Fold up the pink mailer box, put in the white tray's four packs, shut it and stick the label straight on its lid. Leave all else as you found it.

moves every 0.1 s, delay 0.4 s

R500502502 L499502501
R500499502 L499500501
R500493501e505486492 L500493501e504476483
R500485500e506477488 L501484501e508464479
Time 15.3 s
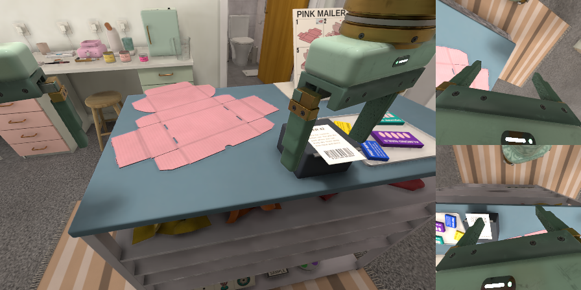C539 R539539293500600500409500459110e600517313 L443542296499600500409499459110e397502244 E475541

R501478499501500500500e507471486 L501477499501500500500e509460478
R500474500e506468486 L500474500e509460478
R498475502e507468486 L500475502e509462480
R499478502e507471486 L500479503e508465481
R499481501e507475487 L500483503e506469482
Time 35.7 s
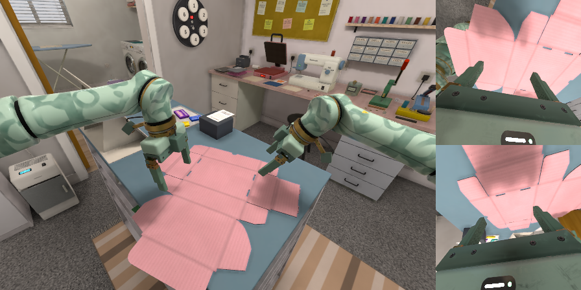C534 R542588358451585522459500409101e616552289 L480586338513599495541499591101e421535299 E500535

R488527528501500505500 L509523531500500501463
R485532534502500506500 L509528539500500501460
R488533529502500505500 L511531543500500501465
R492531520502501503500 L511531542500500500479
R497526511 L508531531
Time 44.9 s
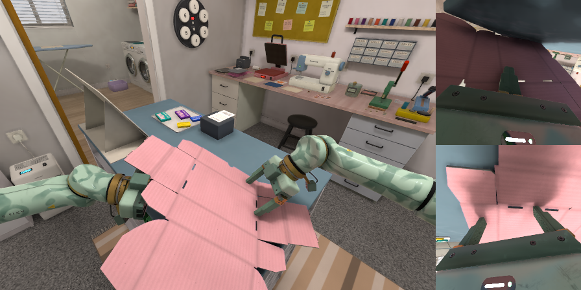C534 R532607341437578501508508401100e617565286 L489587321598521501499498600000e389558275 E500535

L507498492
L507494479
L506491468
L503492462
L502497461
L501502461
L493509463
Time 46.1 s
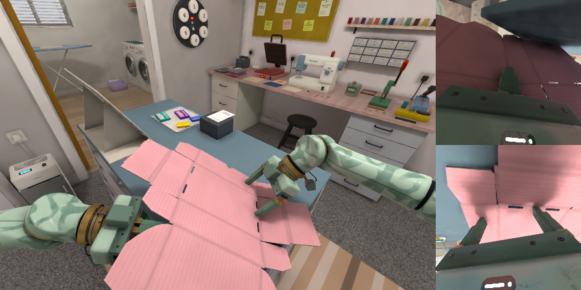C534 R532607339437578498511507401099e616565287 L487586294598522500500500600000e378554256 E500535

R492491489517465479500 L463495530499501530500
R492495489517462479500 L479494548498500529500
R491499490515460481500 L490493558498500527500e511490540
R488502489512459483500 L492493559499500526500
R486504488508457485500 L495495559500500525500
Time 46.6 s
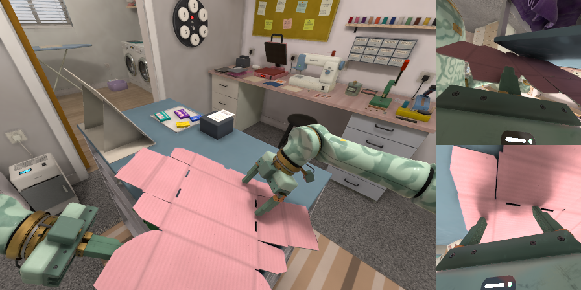C534 R529602336454589497533514407099e611554292 L464586292585553500501499600000e373545244 E500535

R485507488505457486500 L500501559499500523500
R485514490504460488500 L506508560499499520500
R486519491503467490500 L509513558500499518500
R490521493502481493500 L511515556500500517500e535488531
R495521497 L511514554500500516500
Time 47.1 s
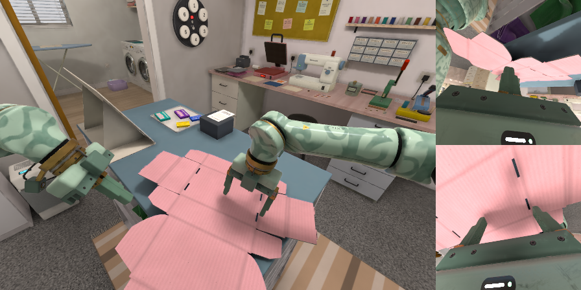C534 R522602329488599498592510461099e596541300 L459582321551586500501500600000e388538275 E500535

R499520500 L509512544501500513500
R501518501 L506510531501500509500
R501514501 L502506517500499505500
R501514501499500498500 L500505509
hold
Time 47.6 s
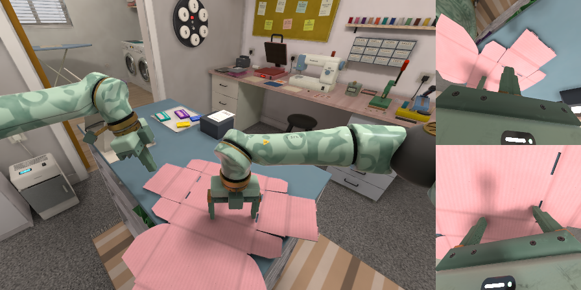C534 R516611325502600500600498500099e586542303 L465587349523597499501501600000e414532296 E500535

hold
R502513501 L500503504
hold
L500504505
L500505506
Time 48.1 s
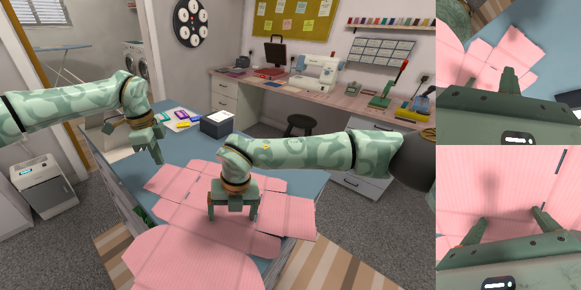C534 R516612326500600501600500500098e587543303 L465588354517599500500500600000e419532299 E500535

hold
hold
hold
L511508505500505500500
L524513507500509501500
L537519509500514501500
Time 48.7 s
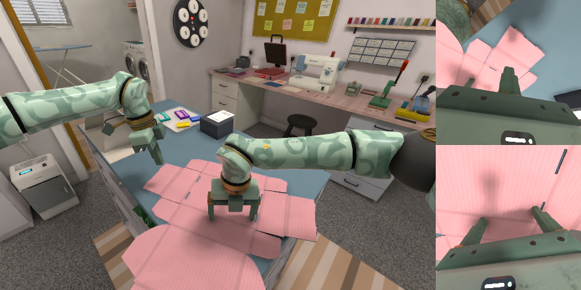C534 R516612325500600501600500500098e587543303 L465589355517599500500500600000e419533299 E500535

L545523511500517501500
L548526512500518502500
L545527512500517502500
L533529510500512501500
L519530509501507501500
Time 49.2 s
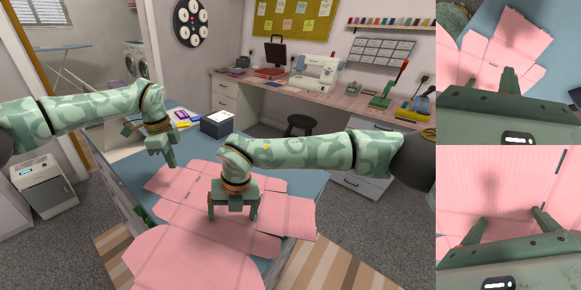C534 R516612326500600501600500500098e587543303 L479595356516599497519500598000e432537304 E500535

L508527508
L503522507
L501517506
L501514506
hold
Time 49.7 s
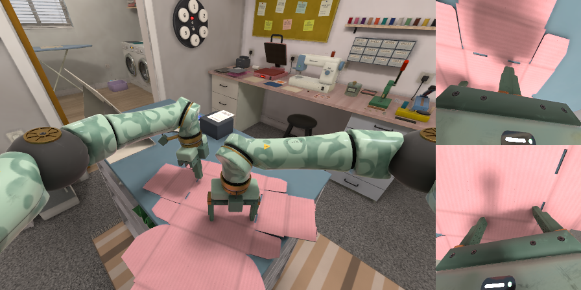C534 R516612325500600501600500500098e587543303 L494608358513599495538500593000e450545306 E500535

hold
L501511506499500500500
hold
L501512506
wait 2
R503513498499498497500 L500512501499498500500
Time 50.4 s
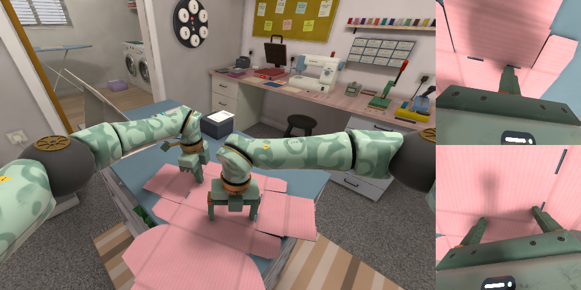C534 R516612326500600501600500500098e587543303 L494612359513599496537499593000e450547306 E500535

R505513494499496497500 L499511494499496500500
R508513486498491497500 L497511482498492500500
R510513480498487497500 L496511471498488500500
R512513476499485497500 L496511464498486500500
R514513476499484497500 L496511461498485500500
R514513477498484497500 L497510463498485500500
R512513480498486497500 L497510466497486500500
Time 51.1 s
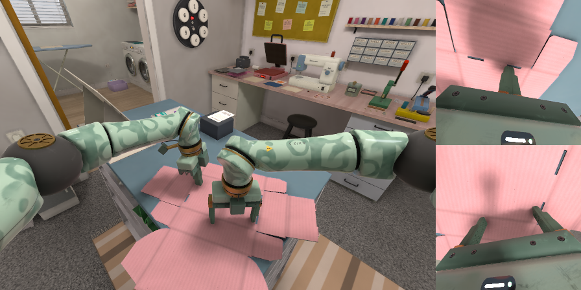C534 R517612322499600501600500508099e590542302 L493611353514599497529499596000e439545305 E500535

R510513485499490497500 L498510475497490500500
R508513489499493497500 L499510482497494500500
R506513494499496497500 L500510491498497500500
L501510497
hold
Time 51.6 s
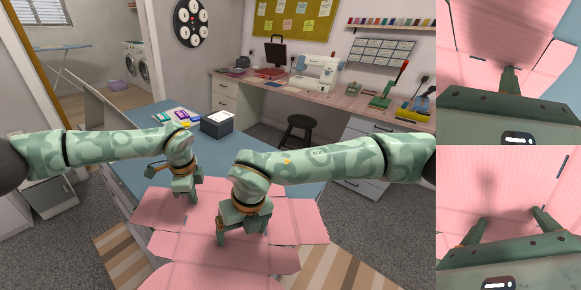C534 R522612311499600501594500533099e596540300 L490612335514599501504498600000e424545302 E500535

hold
R504500500499501497500 L499498499
R505490502498505498500 L495486496498500498500
R504486510494518502500 L486481485499500491500
R504490517490531507500 L477486468499501484500
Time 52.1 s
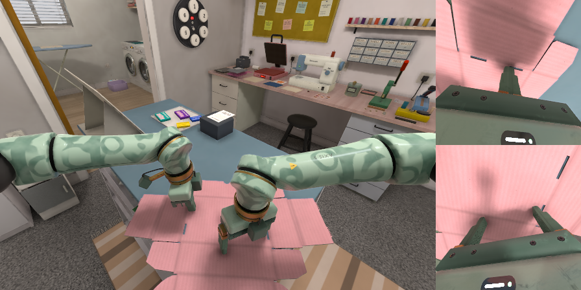C534 R522612309499600501593500537099e597540300 L490612332514599502500498600000e423545301 E500535

R503497521487538509500 L473495459499502479500
R503500523487539509500 L472499456499502478500e421515430
R504501523487540509500 L470500454499502477500e428512419
R504500523487539510500 L471499454499502477500
R503500524487539510500 L471500454499502477500
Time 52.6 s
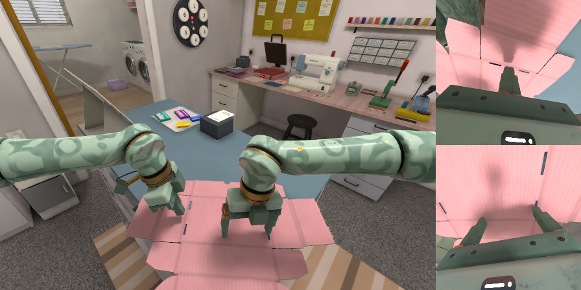C534 R524606314490599490599510498099e602543298 L481605319534594499502500600000e402546289 E500535

R503501525488539509500 L471501454498502477500
R503500525488539509500e505511496 L472503454498503475500
R504500526488539510500e505511495 L475508456499502473500
R504500527487539510500e505512495 L488523471499501470500
R504501527488538509500 L501536486498500470500
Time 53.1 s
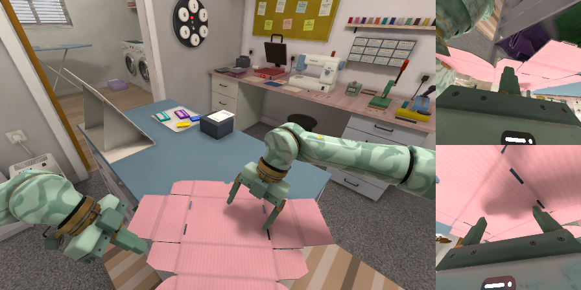C534 R526605326462591484568516429099e609553293 L464604294570572496505501600000e376550252 E500535

R504509524490532508500 L506536497498500476500
R504514518493523506500 L507526500500500484500
R503517510496513503500 L506514500500500492500
R501517504
R500516502
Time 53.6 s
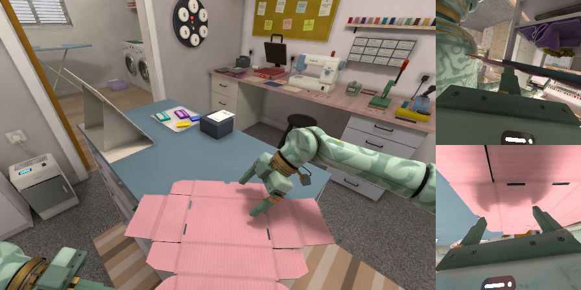C534 R527605338441580500504503400099e615561288 L458615280596528492508501600000e374554241 E500535

R501514501
R502514501
hold
hold
hold
